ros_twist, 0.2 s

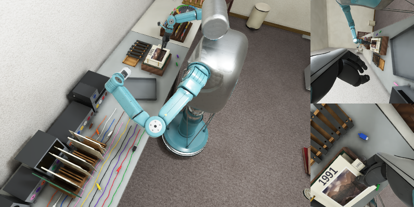R 452 -273 106, -8 84 -54, 6 -54 -84, 1, tips 16 40 124, 24 55 126, 7 56 126. L 469 288 301, 61 -33 -72, 26 94 -21, 15, tips 15 -32 124, 23 -62 126, 6 -62 126. Base. Camera -7 870 1110, 21 -51 -83, -89 -46 5

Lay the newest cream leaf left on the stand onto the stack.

right_twist: {linear: {x: 0.000, y: 0.001, z: -0.002}, angular: {x: -0.09, y: -0.02, z: 0.00}}
right_gripper: {position: 0.000}
right_thumb: {thumb_x: -0.011, thumb_y: -0.058, thumb_z: 0.022}
right_index: {index_x: 0.011, index_y: 0.042, index_z: 0.014}
right_middle: {middle_x: 0.002, middle_y: 0.029, middle_z: 0.012}
left_twist: {linear: {x: 0.000, y: 0.000, z: 0.000}, angular: {x: 0.00, y: 0.00, z: 0.00}}
left_gripper: {position: 0.015}
left_thumb: {thumb_x: 0.000, thumb_y: 0.000, thumb_z: 0.000}
left_index: {index_x: 0.000, index_y: 0.000, index_z: 0.000}
left_middle: {middle_x: 0.000, middle_y: 0.000, middle_z: 0.000}
cmd_vel: {linear: {x: 0.000, y: 0.000}, angular: {z: 0.00}}
